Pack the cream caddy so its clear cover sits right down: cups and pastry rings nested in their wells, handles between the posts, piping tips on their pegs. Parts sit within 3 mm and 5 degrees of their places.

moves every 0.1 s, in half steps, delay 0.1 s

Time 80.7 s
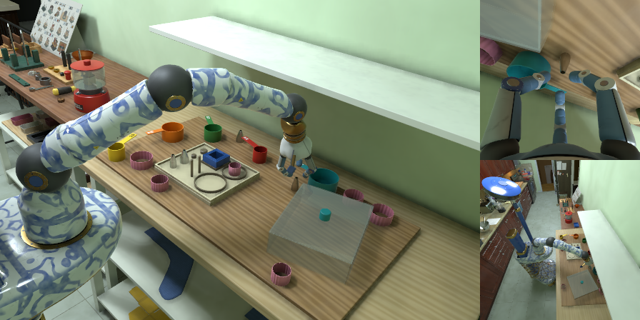C531 R553659505523592531426496567035t500474647i522513647m478513647e469579450

R500512500498500503500
R500522500494498506500
R500530500491498511500
R503536499489500514500
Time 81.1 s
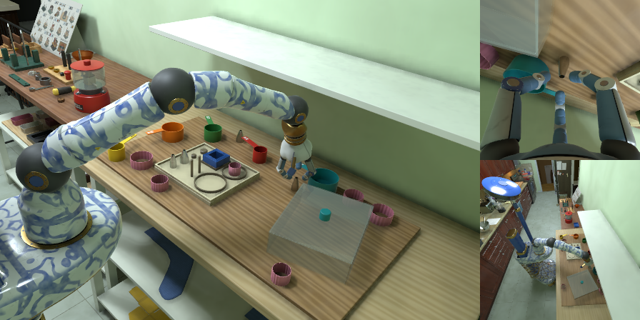C531 R553663504519594528426495567035t500474647i522513647m478513647e471583452

R502536501490500517500
R502534501491498515500
R500530500490498513500
R501524498493500507500
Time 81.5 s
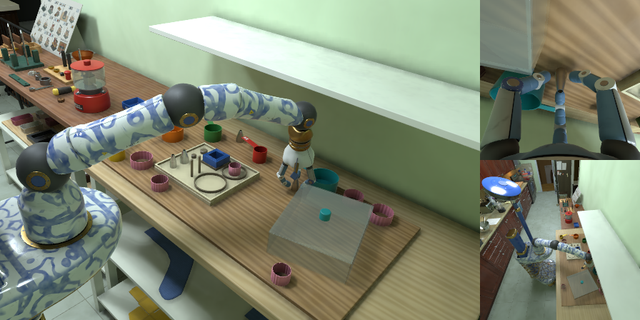C531 R553671504508597521426492567035t500474647i522513647m478513647e476594457

R500516500
R500506500499500502500
hold
hold
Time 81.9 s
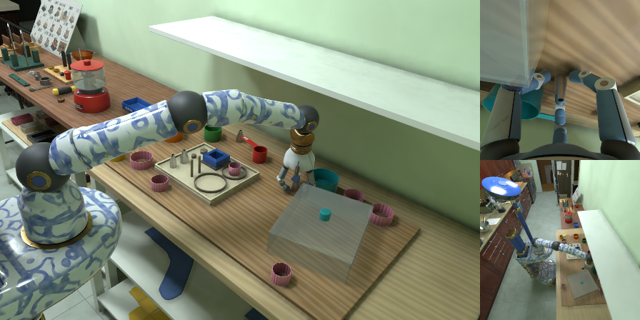C531 R553673504506598520426491567035t500474647i522513647m478513647e476597459

R500500500
Rt500503500i497499500m502499500
Rt500509500i493496500m507496500
Ri494496500m506496500
Rt500504499i494496498m506497498
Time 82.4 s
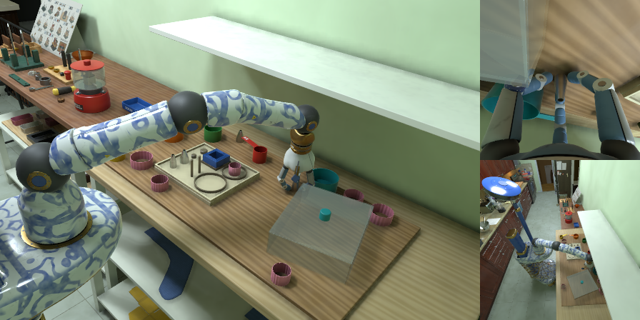C531 R553673504506598520426491567021t500482647i516509647m483509647e476597459

Rt500502500i498499500m502499500
Rt500505500m504498500
Rt500503499i497498499m503498499
Rt500505497i492495496m507496496
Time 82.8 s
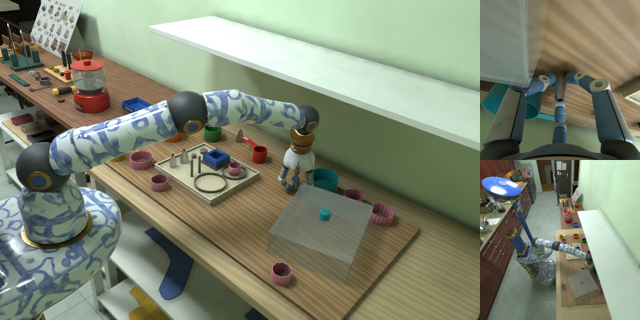C531 R553673504506598520426491567019t500484647i516509647m485509647e476597459

R500498500t500507495i488493493m511493493
R500488500i489494494m510494494
R499476502503500499500t500506497i491496496m507496496
R495464511511496502500t500505498i494497497m505497497
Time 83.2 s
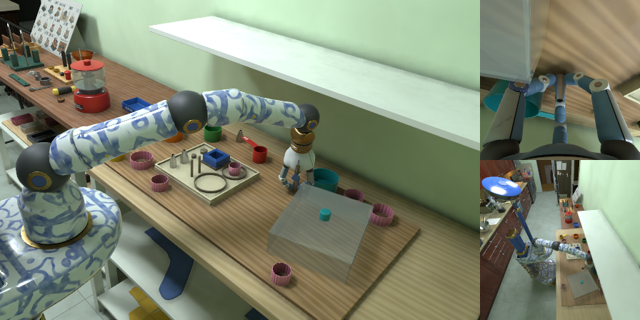C531 R553670505506598520426491567017t500484646i514508646m486508646e476596458

R489458522521492504500
R483458532529490506500m506496497
R474460543534490507500i493496497m507496497
R460462550535492508500t500506497i492496496m508495496
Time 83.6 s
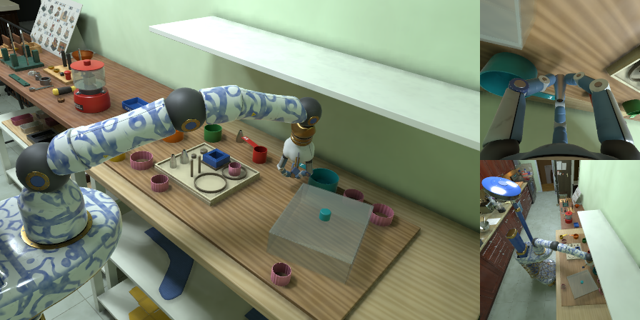C531 R549662512501592538423477559017t500483646i515508646m485508646e476593453

R445462555533494508500t500507498i491495496m509495496
R428466557525498508500t500507497i490495495
R414472555516502508500
R402480548505506508500
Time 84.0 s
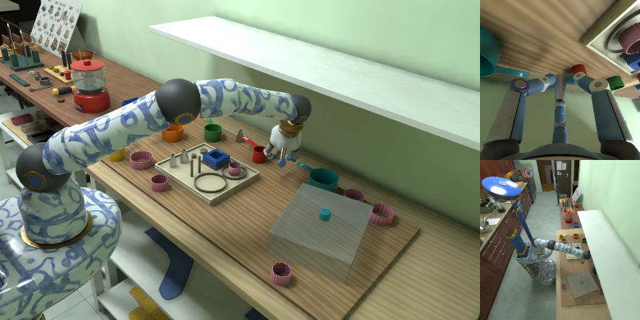C531 R535655524496584554423463552017t500484646i514508646m486508646e471583447

R398486540496510507500m509494495
R395492534487514506500
R391496529483516504500
R388500525480518502500
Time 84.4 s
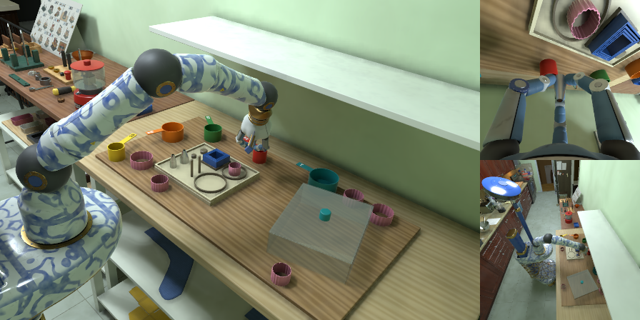C531 R513653531498587549430464562017t500484646i514508646m486508646e459568450

R390504522476518501500
R391508520474520500500
R390514519473520498500
R393518517474520496500
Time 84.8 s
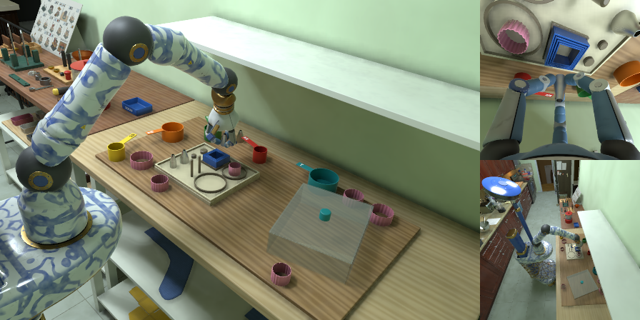C531 R488656535506595531441478578017t500484646i514508646m486508646e443557460

R402522515477520495500
R419528509480516495500
R440532506484512495500
R467530503t500506497i492495496m508496496
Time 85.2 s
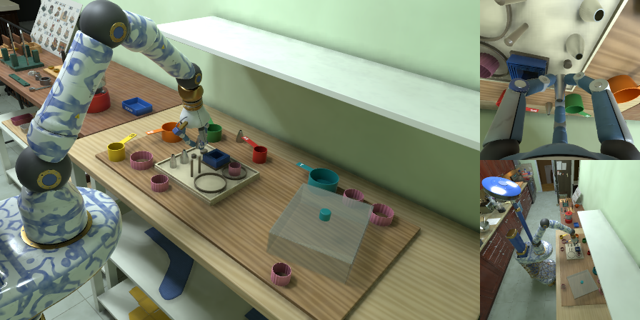C531 R474661537512597519449490585017t500484646i514508646m486508646e432554468

R486524501496504500500t500505498i493496497m507496497
R497512501i494496497m506497497
R499504502
Rt500505498
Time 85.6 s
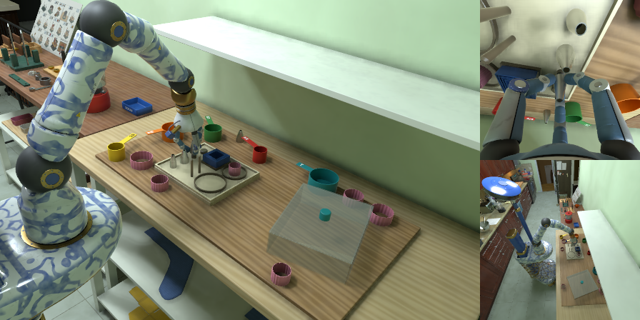C531 R472664537512598517450492586017t500483646i515508646m486509646e432554470

hold
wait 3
R501502503
R503504507
R504506505499500502500
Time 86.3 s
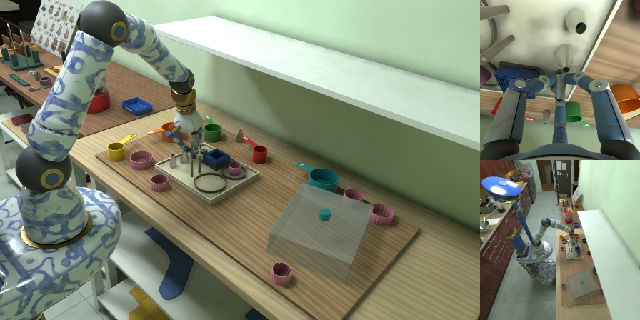C531 R472665538512598517450491586017t500483646i515508646m486509646e432555471

R502508501
R498508499
R498508499
R500512500
